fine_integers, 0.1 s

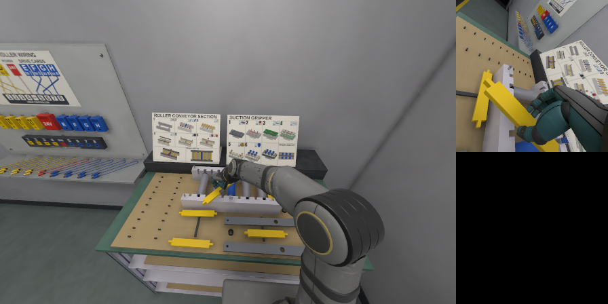R 468 230 174, 2 -3 -100, 66 75 -1, 25, tips 13 20 104, 17 58 105, 4 58 105. Base. Camera 26 165 715, 80 5 -60, 6 -100 0
46801,22963,17362,10911,29100,-361,2495,1286,2024,10431,1722,5762,10518,385,5796,10498,0,0,0

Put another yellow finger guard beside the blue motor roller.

49838,20349,17922,7842,30202,-123,1005,1407,3682,9942,1687,4706,10248,319,5250,10327,-1,-8,-1
